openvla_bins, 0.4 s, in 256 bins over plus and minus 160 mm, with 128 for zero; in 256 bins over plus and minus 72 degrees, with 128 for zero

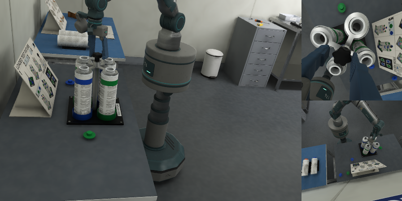R -281 -225 1393, -15 87 47, -91 -31 28, 59. Base. Camera 1584, 15 -87 -48

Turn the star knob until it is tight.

124 130 122 134 93 109 167 128 128 128
